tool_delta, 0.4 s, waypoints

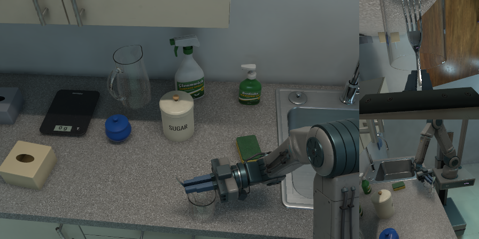R -26 893 576, -98 4 -18, 18 1 -98, 8. Camera 1938, -4 74 68, 100 6 0

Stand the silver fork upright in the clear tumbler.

R499500500501501500528
